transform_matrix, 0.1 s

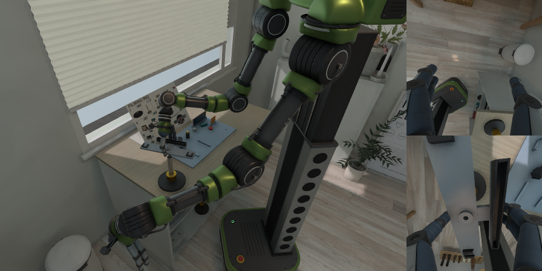R 546 -72 1030, -8 2 -100, -34 -94 1, 81, tips 0 -50 145, 12 48 146, -12 48 146. L 671 437 1020, 9 3 -100, 79 -61 6, 126, tips 0 75 145, 12 -74 147, -12 -74 147. Base. Camera 465 862 1803, -7 -79 -60, -100 9 1
right matrix: 0.936 -0.343 -0.083 0.546 -0.342 -0.939 0.025 -0.072 -0.087 0.005 -0.996 1.030; gripper: 0.081; thumb: 0.000 -0.050 0.145; index: 0.012 0.048 0.146; middle: -0.012 0.048 0.146
left matrix: 0.602 0.793 0.094 0.671 0.794 -0.607 0.032 0.437 0.082 0.056 -0.995 1.020; gripper: 0.126; thumb: 0.000 0.075 0.145; index: 0.012 -0.074 0.147; middle: -0.012 -0.074 0.147
base: 0.000 0.000 0.000

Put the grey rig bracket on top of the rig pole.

right matrix: 0.924 -0.367 -0.108 0.543 -0.365 -0.930 0.037 -0.067 -0.114 0.005 -0.993 1.027; gripper: 0.066; thumb: 0.000 -0.014 0.139; index: 0.012 0.017 0.142; middle: -0.012 0.020 0.142
left matrix: 0.602 0.793 0.095 0.671 0.794 -0.607 0.032 0.437 0.083 0.056 -0.995 1.020
